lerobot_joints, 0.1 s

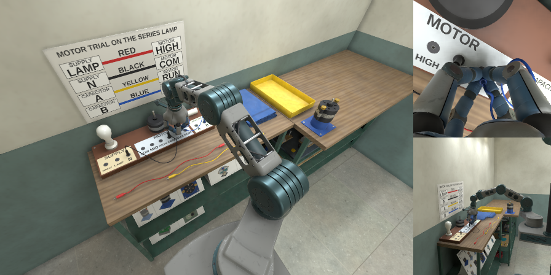R joints 57 -68 56 61 1 56 109, 684 -38 56, 13 1 -99, -15 -99 -3, 4, tips 0 -11 157, 12 0 156, 0 12 157, -12 0 156. Torso joints 583. Base. Camera 10 129 753, 60 -29 -74, -44 -90 0
{"j1.pos": 57.1, "j2.pos": -68.4, "j3.pos": 55.8, "j4.pos": 61.0, "j5.pos": 1.4, "j6.pos": 55.6, "j7.pos": 108.8, "grip.pos": 3, "thumb_x.pos": 0.0, "thumb_y.pos": -10.9, "thumb_z.pos": 156.7, "index_x.pos": 12.1, "index_y.pos": 0.0, "index_z.pos": 156.4, "middle_x.pos": 0.0, "middle_y.pos": 12.5, "middle_z.pos": 157.1, "ring_x.pos": -11.5, "ring_y.pos": 0.0, "ring_z.pos": 156.1, "t1.pos": 582.8, "forward.pos": 0.0, "left.pos": 0.0, "turn_left.pos": 0.0}

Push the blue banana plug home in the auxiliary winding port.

{"j1.pos": 56.8, "j2.pos": -68.0, "j3.pos": 56.9, "j4.pos": 60.9, "j5.pos": 1.2, "j6.pos": 54.7, "j7.pos": 108.8, "grip.pos": 0, "thumb_x.pos": 0.0, "thumb_y.pos": 9.7, "thumb_z.pos": 144.1, "index_x.pos": -16.5, "index_y.pos": 0.0, "index_z.pos": 136.1, "middle_x.pos": 0.0, "middle_y.pos": -18.3, "middle_z.pos": 135.6, "ring_x.pos": 17.0, "ring_y.pos": 0.0, "ring_z.pos": 135.9, "t1.pos": 582.4, "forward.pos": 0.0, "left.pos": 0.0, "turn_left.pos": 0.0}
